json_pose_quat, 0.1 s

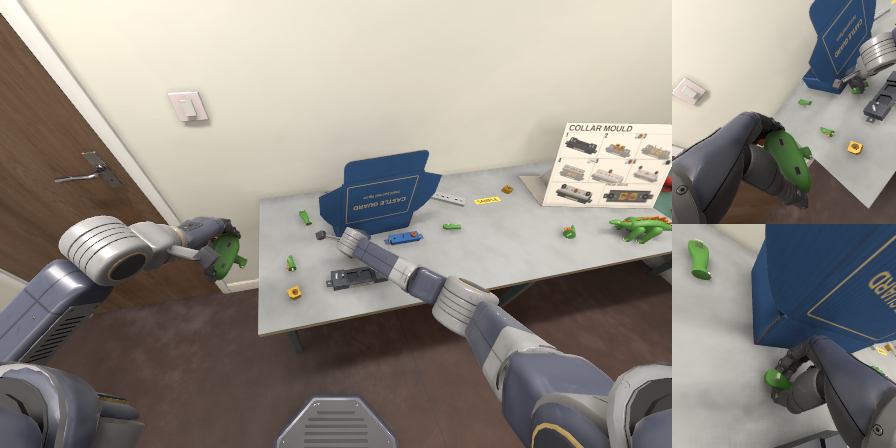R 621 -59 795, 1 0 -100, 96 -28 1, 17, tips 14 28 125, 24 60 126, 6 59 125, -10 40 63, -21 39 57. L 413 249 1082, 9 -2 -100, -98 18 -9, 95, tips 15 11 123, 21 -100 126, 4 -98 127, -13 -100 123, -28 -97 106. Base. Head 0 49. Camera 112 2 1528, 66 0 -75, 0 -100 0
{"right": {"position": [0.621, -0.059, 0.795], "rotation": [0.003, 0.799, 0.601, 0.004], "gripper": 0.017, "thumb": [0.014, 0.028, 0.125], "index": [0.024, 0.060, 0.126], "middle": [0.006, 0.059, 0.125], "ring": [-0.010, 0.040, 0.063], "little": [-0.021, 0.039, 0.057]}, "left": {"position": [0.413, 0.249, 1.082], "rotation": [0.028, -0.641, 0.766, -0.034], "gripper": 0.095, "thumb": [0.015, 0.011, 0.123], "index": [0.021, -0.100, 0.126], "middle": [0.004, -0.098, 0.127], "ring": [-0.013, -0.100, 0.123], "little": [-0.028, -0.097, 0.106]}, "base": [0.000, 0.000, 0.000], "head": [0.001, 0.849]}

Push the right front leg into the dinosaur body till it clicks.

{"right": {"position": [0.621, -0.059, 0.797], "gripper": 0.002, "thumb": [0.016, 0.043, 0.121], "index": [0.023, 0.053, 0.124], "middle": [0.006, 0.055, 0.123], "ring": [-0.010, 0.040, 0.061], "little": [-0.020, 0.040, 0.055]}, "left": {"rotation": [0.029, -0.641, 0.766, -0.034], "gripper": 0.080, "thumb": [0.013, -0.018, 0.127], "index": [0.020, -0.089, 0.128], "middle": [0.005, -0.086, 0.127], "ring": [-0.013, -0.095, 0.124], "little": [-0.027, -0.097, 0.106]}, "head": [0.003, 0.850]}
